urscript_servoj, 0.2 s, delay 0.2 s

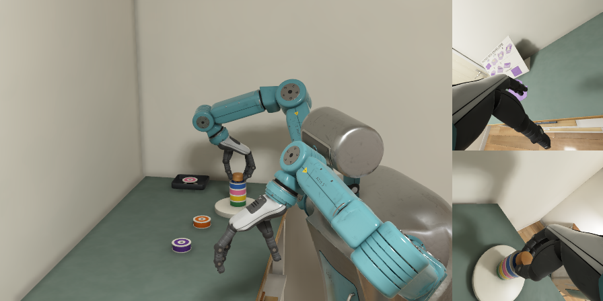R joints 30 138 -38 95 129 -107 166, 245 -583 117, 0 0 -100, -98 18 0, 26, tips 15 24 124, 22 65 125, 4 66 125. L joints 147 44 -81 124 97 -98 80, 454 149 205, 0 0 -100, -100 0 0, 96, tips 15 12 123, 21 -106 124, 4 -106 125. Torso joints 123. Base. Camera 807 1217 773, -27 -92 -29, -96 28 -1
servoj([0.5153, 2.4118, -0.6710, 1.6619, 2.2514, -1.8726, 2.8908]) # right
rq_move(185) # right
set_thumb([0.015, 0.024, 0.124]) # right
set_index([0.022, 0.065, 0.125]) # right
set_middle([0.004, 0.066, 0.125]) # right
servoj([2.5704, 0.7713, -1.4058, 2.1559, 1.6933, -1.7138, 1.3950]) # left
rq_move(0) # left
set_thumb([0.015, 0.012, 0.123]) # left
set_index([0.021, -0.106, 0.124]) # left
set_middle([0.004, -0.106, 0.125]) # left
set_torso([0.123])
set_base([0.000, 0.000, 0.0000])

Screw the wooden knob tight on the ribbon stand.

servoj([0.4090, 2.4463, -0.7518, 1.5397, 2.4688, -1.8548, 3.0166]) # right
rq_move(225) # right
set_thumb([0.015, 0.042, 0.120]) # right
set_index([0.021, 0.053, 0.121]) # right
set_middle([0.004, 0.058, 0.122]) # right
servoj([2.5698, 0.7723, -1.4058, 2.1550, 1.6934, -1.7134, 1.3937]) # left
set_base([0.000, 0.000, 0.0006])
